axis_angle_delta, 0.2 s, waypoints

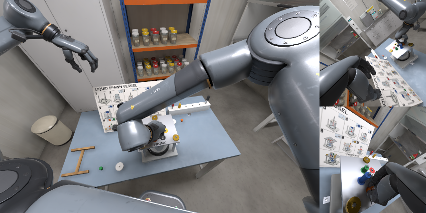R 357 83 197, 0 -1 -100, 92 -40 1, 7, tips 17 32 123, 24 55 124, 6 57 124, -14 43 57. L 519 420 413, 0 0 -100, -34 94 0, 40, tips 16 -18 123, 26 -75 125, 6 -75 125, -13 -40 67. Base. Head 10 48. Camera 124 13 672, 66 12 -74, 18 -98 0

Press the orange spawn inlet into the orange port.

right position: 0.0 -0.1 -1.8; rotation: -0.30 0.94 0.17 0.7; gripper: 0.0; thumb: 0.4 3.3 -1.5; index: -0.1 -1.5 -0.7; middle: 0.0 -1.7 -0.9; ring: 0.0 0.0 0.0
left position: 0.3 0.1 -0.1; rotation: -0.23 0.97 0.03 0.2; gripper: 4.0; thumb: 0.0 0.1 0.0; index: 0.0 0.0 0.0; middle: 0.0 0.0 0.0; ring: 0.0 0.0 0.0
base: 0.0 0.0 0.0
